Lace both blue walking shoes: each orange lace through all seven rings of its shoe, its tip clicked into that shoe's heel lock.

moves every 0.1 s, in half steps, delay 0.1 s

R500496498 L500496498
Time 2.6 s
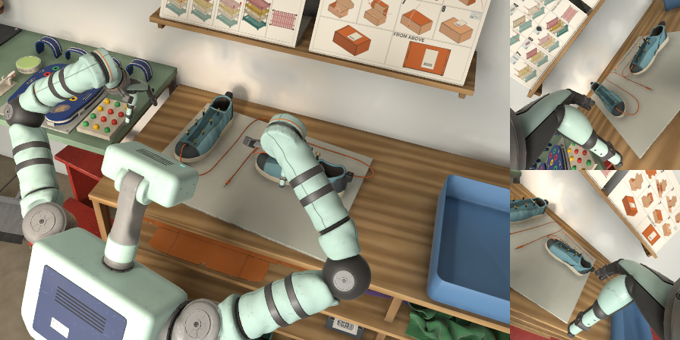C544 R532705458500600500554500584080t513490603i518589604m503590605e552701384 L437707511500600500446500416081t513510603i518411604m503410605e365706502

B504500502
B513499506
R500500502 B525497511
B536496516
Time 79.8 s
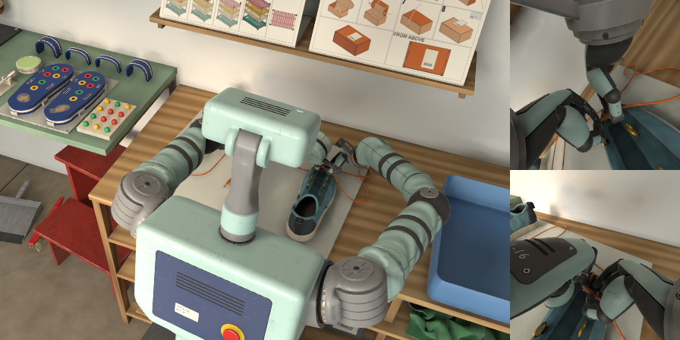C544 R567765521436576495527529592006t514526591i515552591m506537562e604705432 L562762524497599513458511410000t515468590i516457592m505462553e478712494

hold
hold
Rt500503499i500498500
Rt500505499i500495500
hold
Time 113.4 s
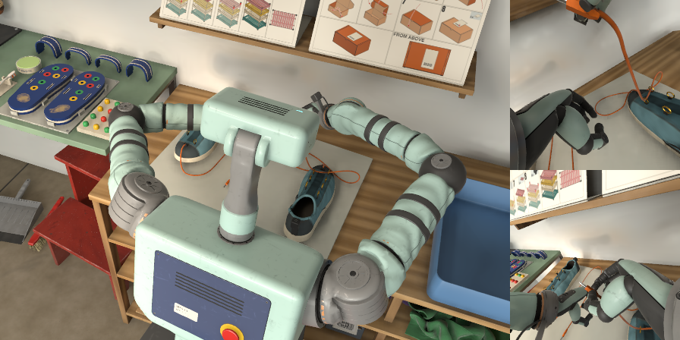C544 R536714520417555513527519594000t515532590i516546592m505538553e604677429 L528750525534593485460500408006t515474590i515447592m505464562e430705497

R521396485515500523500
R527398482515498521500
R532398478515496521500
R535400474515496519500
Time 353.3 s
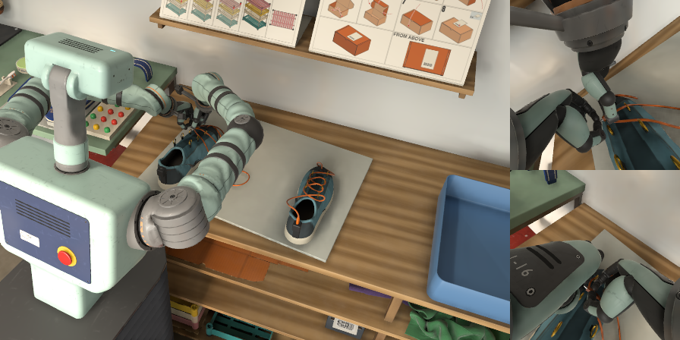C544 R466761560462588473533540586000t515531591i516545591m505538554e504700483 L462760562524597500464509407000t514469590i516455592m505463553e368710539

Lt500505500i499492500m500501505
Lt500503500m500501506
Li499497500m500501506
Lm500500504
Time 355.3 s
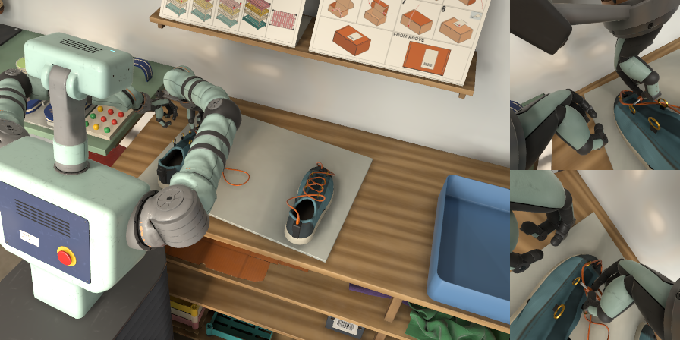C544 R469759554501593462554531578000t515531591i516545591m505537553e490691487 L448759564544589488458508410006t514474591i515447592m505463562e346710537

hold
hold
hold
hold
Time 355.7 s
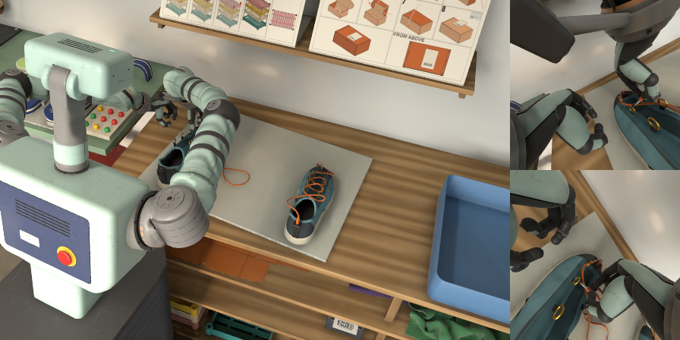C544 R469760554502592462554531578000t515531591i516545592m505537553e489692487 L448759564544589488458508410006t514474591i515447592m505463562e346710537

hold
hold
R501498496 L503498497
hold
hold
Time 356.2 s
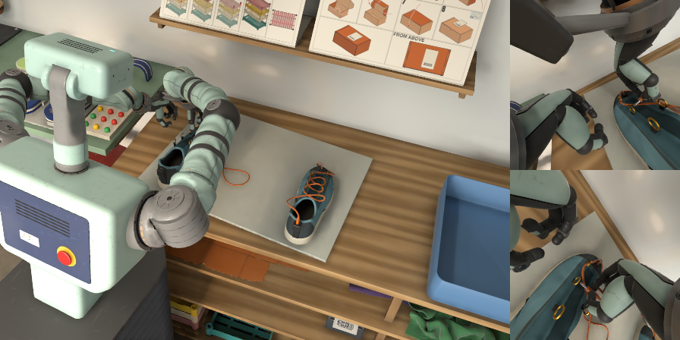C544 R469760554502592462554531578000t515531591i516545592m505537553e489692487 L448760564544589488458508410006t514474591i515447592m505463562e346711537

hold
hold
R498502498501494504500 L508498492502500502500
R494506501500490508500 L520498487507500503500
R492508502506492517500 L524498486507500503500
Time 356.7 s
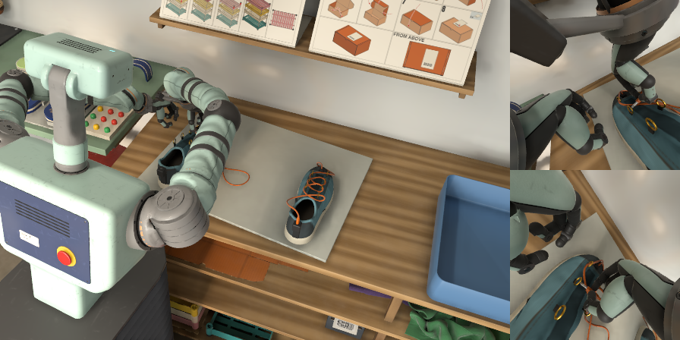C544 R468761554502592462551532580000t515531591i516545592m505537553e490693487 L449760564543590489458509410006t514474591i515447592m505463562e347711537

R492508502512498524500 L524500486507500503500
R494504501512500526500e533506491 L522500487507500505500
R496500499509500521500 L520498487
R498498498505500513500 L512498491502500502500
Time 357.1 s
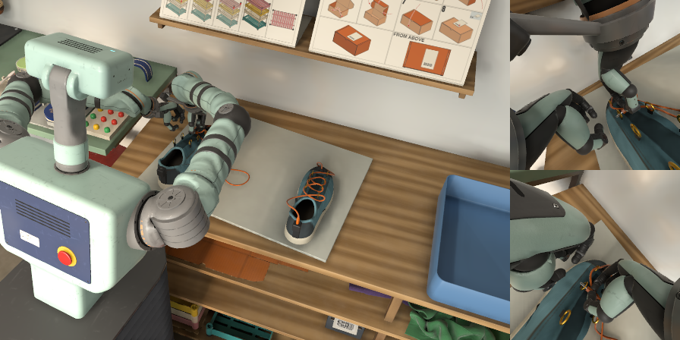C544 R466763556487594468544534583000t515531591i516545592m505537553e496694486 L454760561541591494458513410006t514474591i515447592m505463562e352713538

hold
hold
hold
hold
R499498496503500505500 L503498497500500502500
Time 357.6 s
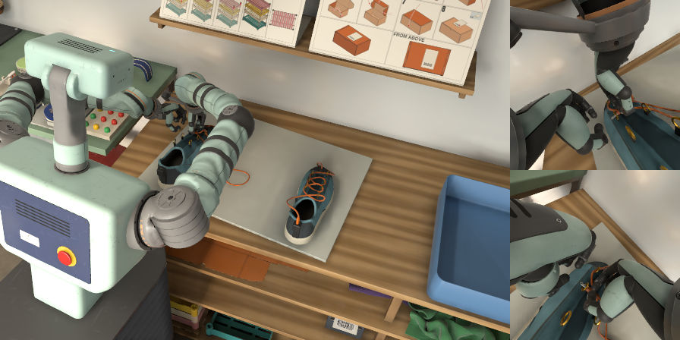C544 R466763556483594470542534584000t515531591i516545592m505537553e498694485 L455761561541591494458513410006t514474591i515447592m505463562e353714538

R497498495507500511500 L509500494499500504500
R497498497507500515500 L513502493499500504500
R496500499508500517500t503522484i505480484 L514504491499500506500
R496500499507500515500 L516504490499500506500
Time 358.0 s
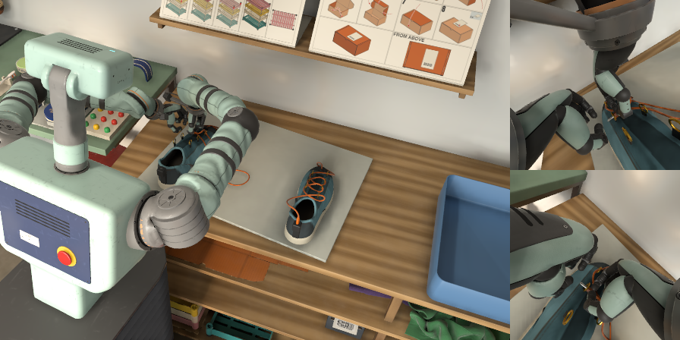C544 R465763556477594473540534585000t515531591i516545592m505537553e501695484 L457761560539592494458512410006t514474591i515447592m505463562e356714538

R498498498505500511500 L515504493497500507500
L511502493
L507500494
L503500497
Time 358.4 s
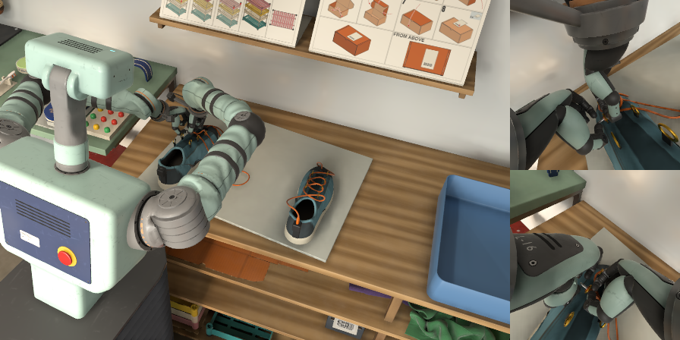C544 R464763556469592477537534586000t515531591i516544592m505537553e505697482 L460763559534594492457508410006t514474591i515447592m505463562e360714539

hold
hold
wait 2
Lt500498500i500504500
Lt501495500i501506500
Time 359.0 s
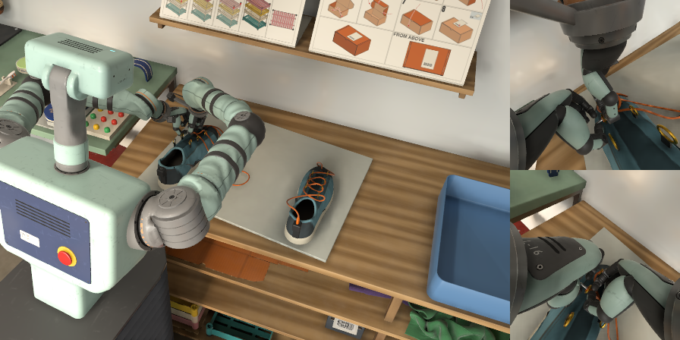C544 R464763556469592476537534586000t515531591i516544592m505537553e505697482 L460763559534594492457508410006t514474591i515447592m505463562e361714539

hold
Lt500497500i501506499
Lt499500500i501506499
Lt500500499i500502499
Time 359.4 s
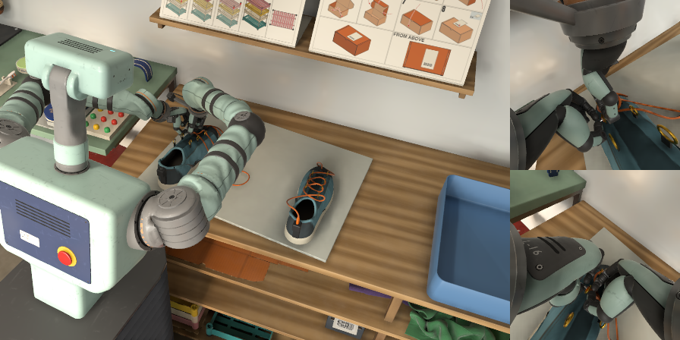C544 R464763556469592476537534586000t515531591i516544592m505537553e505697482 L460763559535594492457508410000t515470591i516454592m505463562e361714539

Lt500498498i500502498m500500498
Lm500500497
Lt501496499i501503499
Lm500500497
Lt501496499i501504499
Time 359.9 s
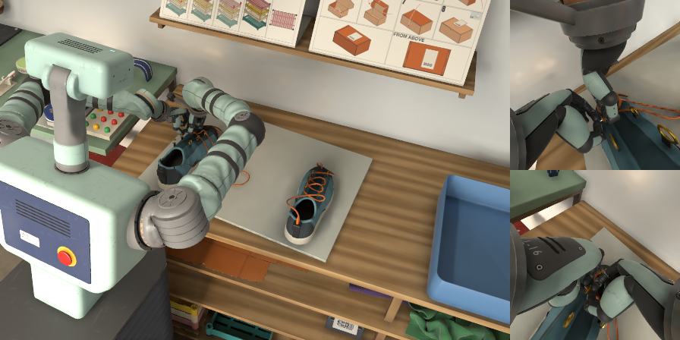C544 R464763556469592476537534586000t515531591i516544592m505537553e505697482 L460763559535594492457508410000t515469590i516457591m505463560e360714539

Lt500495498i500505498m500500497
Lt500494497i500505497
Lt501493497i501506496m500500497
Lt501492496
Li502507495m500500498
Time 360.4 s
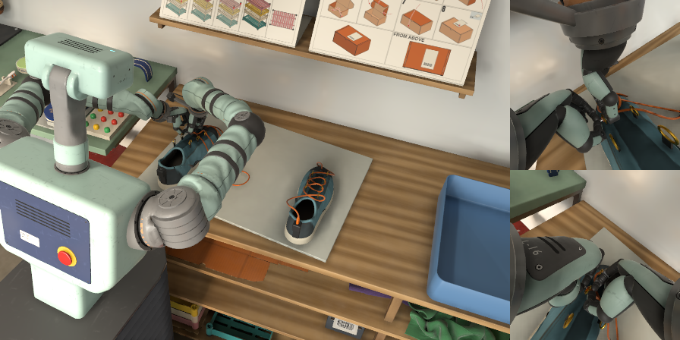C544 R464763556469592476537534586000t515531591i516544592m505537553e504697482 L460763559535594492457508410000t515469590i516457591m505463555e360714539

Lm500499498
hold
hold
hold
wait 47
